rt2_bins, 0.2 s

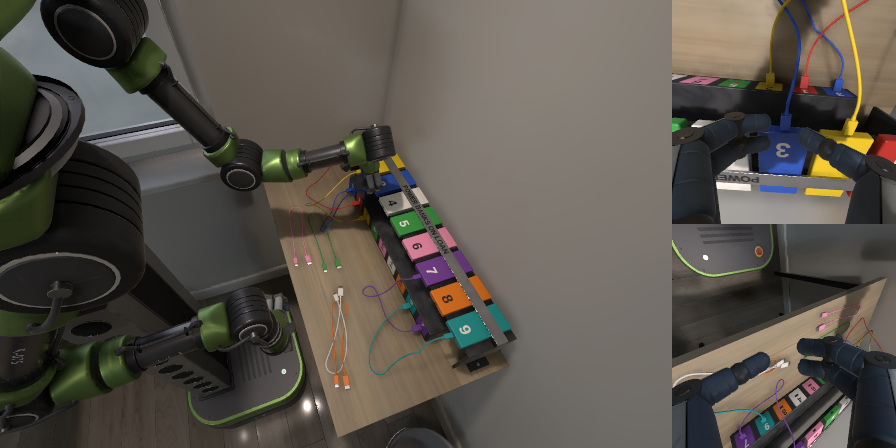R 232 -158 120, 24 53 -81, 0 84 55, 25, tips 0 -22 129, 12 20 130, -12 20 131. L 580 153 161, 10 -1 -100, 1 100 -1, 25, tips 0 22 130, 12 -20 131, -12 -20 131. Base. Camera 254 -455 910, 20 54 -82, 94 -33 1

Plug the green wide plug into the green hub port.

0 128 128 128 128 128 128 205 128 128 128 128 128 128 128 128 128 128 128 128 129 129 129 204 128 128 128 128 128 128 128 128 128 128 128 128
